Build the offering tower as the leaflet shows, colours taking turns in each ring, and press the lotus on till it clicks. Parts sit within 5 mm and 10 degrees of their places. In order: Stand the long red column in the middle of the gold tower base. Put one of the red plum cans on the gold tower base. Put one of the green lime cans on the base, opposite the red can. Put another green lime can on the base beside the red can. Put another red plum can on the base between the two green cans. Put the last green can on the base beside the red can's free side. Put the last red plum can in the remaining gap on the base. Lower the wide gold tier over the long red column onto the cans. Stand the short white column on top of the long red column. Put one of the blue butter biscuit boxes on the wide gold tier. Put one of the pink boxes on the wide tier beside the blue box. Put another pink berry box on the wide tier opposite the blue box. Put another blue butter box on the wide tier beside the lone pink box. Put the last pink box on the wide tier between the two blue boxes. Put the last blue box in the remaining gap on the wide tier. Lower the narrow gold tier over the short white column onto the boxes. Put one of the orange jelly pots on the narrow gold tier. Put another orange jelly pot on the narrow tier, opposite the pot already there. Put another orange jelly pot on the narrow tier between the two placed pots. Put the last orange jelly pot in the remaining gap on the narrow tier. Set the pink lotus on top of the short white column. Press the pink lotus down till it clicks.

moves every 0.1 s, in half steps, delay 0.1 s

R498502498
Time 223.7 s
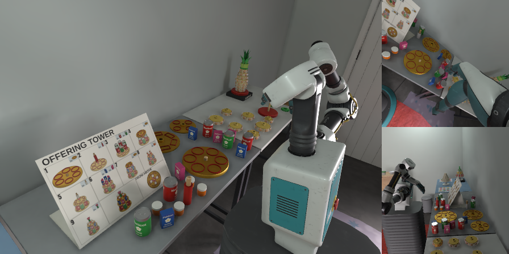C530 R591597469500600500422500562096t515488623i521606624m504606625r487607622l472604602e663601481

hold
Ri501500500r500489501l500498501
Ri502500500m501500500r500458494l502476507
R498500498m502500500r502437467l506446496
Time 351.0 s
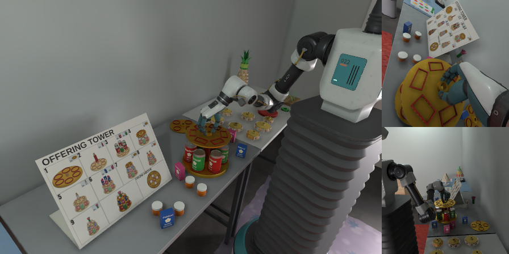C530 R527636479499600500405499468023t515527624i524565625m506565625r490542556l478542551e610620532

R504512498
R502514496
R502514496
R502512496
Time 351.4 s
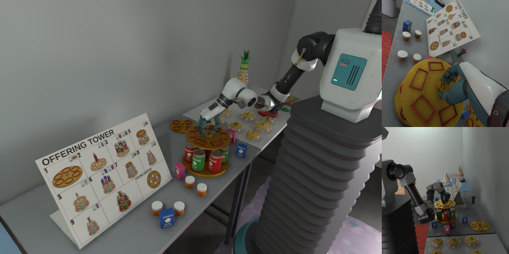C530 R527638479499600500405499468023t515527624i524565625m506565625r490542556l478542551e611620531

R504512498
R504512498
R504512498
R502512498
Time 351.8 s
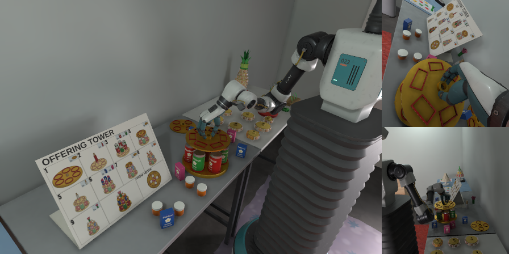C530 R527641479499600500405499468023t515527624i524565625m506565625r490542556l478542551e612621531

R504512498
R504512498
R504512496
R502512496
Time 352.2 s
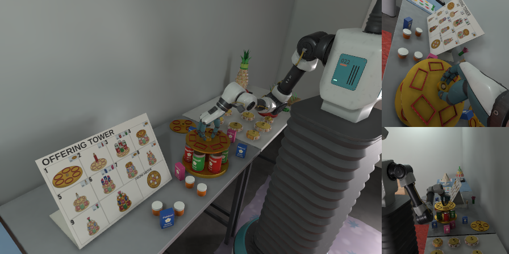C530 R527643479499600500405500468023t515527624i524565625m506565625r490542556l478542551e614621530

R502512498
R502512498
R502514498
R502512498
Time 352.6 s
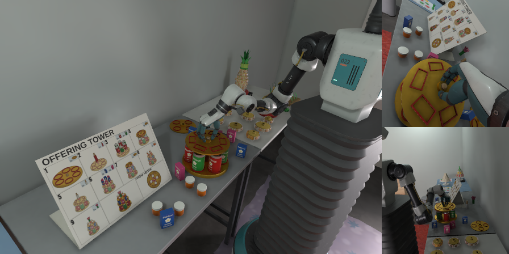C530 R527645479499600500405499468023t515527624i524565625m506565625r490542556l478542551e615621530

R504512498
R504512498
R504510498
hold
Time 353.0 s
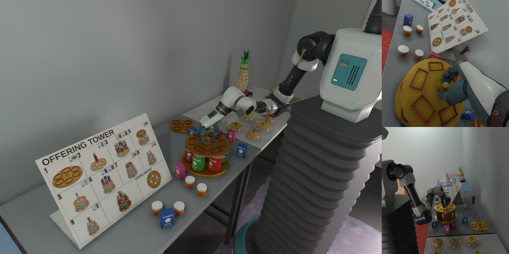C530 R527647479499600500405499468023t515527624i524565625m506565625r490542556l478542551e616622529

hold
Rt502518495i498490497m500491497r500501500
Rt500504499i500498499m500498499r500501500
Rt500498500i500502500m500501500r500499500
Rt500497500i500504500m500504500r500499500
Rt500494500i500507500m500507500r500499501l500500501
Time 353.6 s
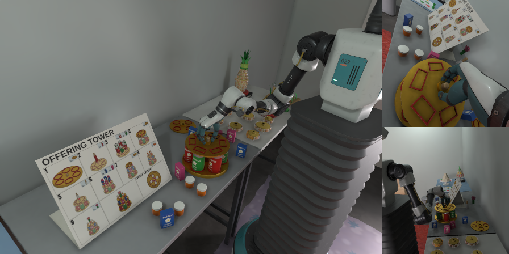C530 R527647479499600500405499468027t515524624i524568625m506567625r490542556l478542551e615622529

Rt500489500i500510500m500512500r500499504l500499503
Rt500489500i500509500m500509500l501497504
Rt500491500i499507500m500504500r500499507l501498505
Ri499504500
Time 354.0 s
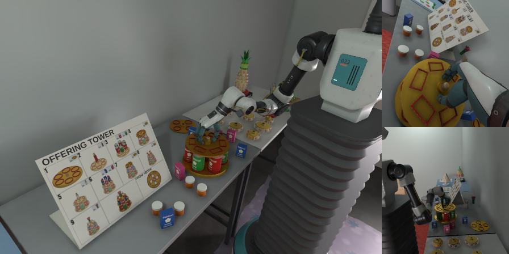C530 R527647479499600500405499468048t515514624i524578625m506577625r490540561l479539555e615622529

Rr500500504l501499503
R504500498t500499500r500500502l500500503
R504492496t500509500i500497500m500497500
R504482496t501519498i500492499m500493498r500500498l500501499
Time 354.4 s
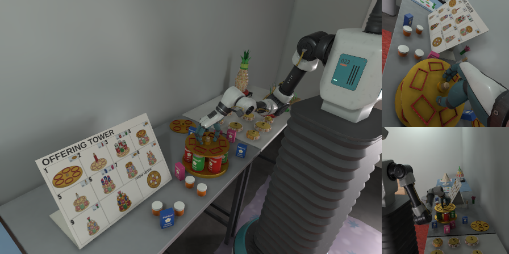C530 R527647479500600500405500468048t515514624i523579625m506576625r490540565l478539559e616622529

R502466496t502528494i499487498m500489497r500500497l501500497
R500460498t500495501i500502501m500503501r500500501l500500501
R498460500i501506501l500500502
R488466501502498500500
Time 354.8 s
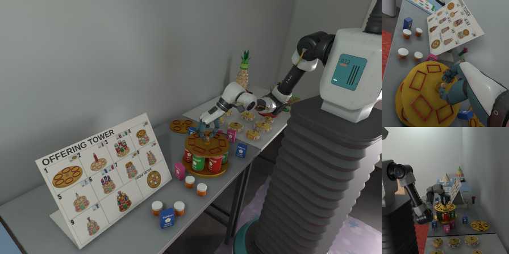C530 R527640479499600500405499468037t515522624i523575625m506575625r490540565l479539559e612620531

R465476507500494500500
R437482512500488500500m500501500
R412490518500484500500
R398494520500482500500
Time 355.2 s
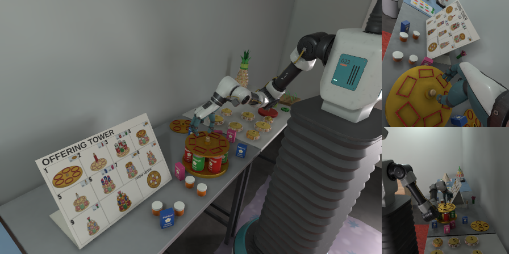C530 R516636481500600500408500462045t515516625i524577625m506577625r490540566l478539559e600614537

R391498522500480500500
R389498524500480500500
R393500524500480502500
R406500521500482502500
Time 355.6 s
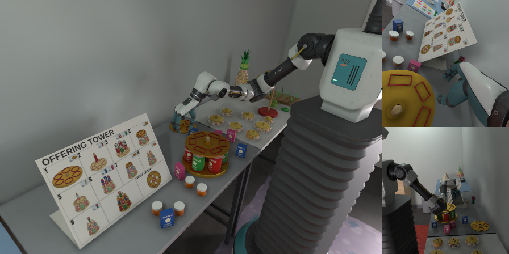C530 R495636486501600500413501450045t515516625i524577625m506577625r490540566l478539559e585607536

R428502515500486502500
R455500508500492502500
R482502502500496502500
hold
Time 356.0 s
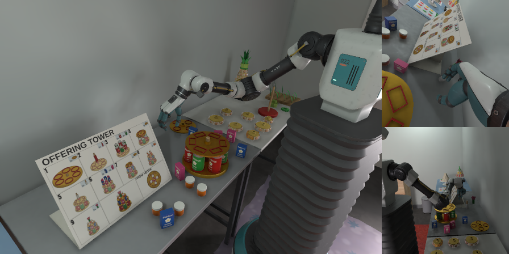C530 R484636488500600500417500445045t515516625i524577625m506577625r490540566l478539559e578604531

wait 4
R504500500
hold
hold
hold
R504502500
R504512500e494508499
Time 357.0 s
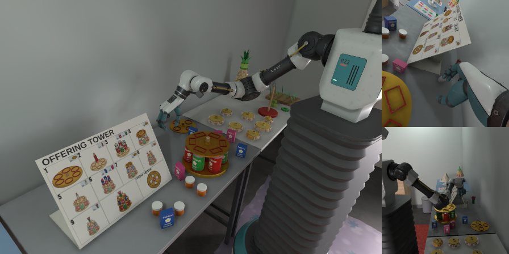C530 R484636488500600500417500444045t515516625i524577625m506577625r490540566l478539559e578604531

R504530500e494524499
R504550500e494542497
R504560498e494550497
R504558498e494550497
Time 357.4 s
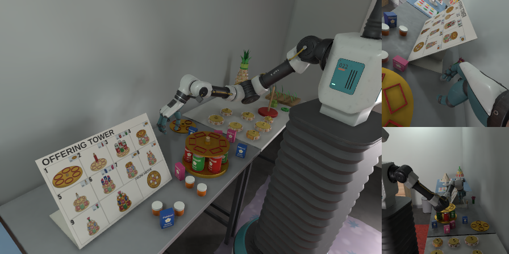C530 R485644488500600500417500444045t515516625i524577625m506577625r490540566l478539559e578611531

R504550498500500500500e492546499
R502542500e492542503
R502536500e489540505
R502524498e489532507
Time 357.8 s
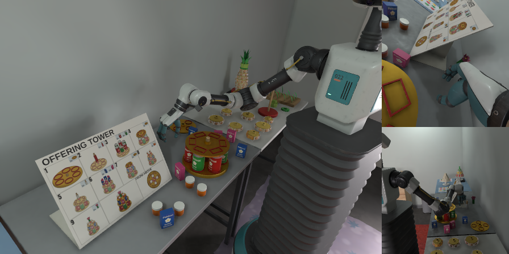C530 R485654488500600500417500444045t515516625i524577625m506577625r490540566l478539559e578620532

hold
hold
R504498500
hold
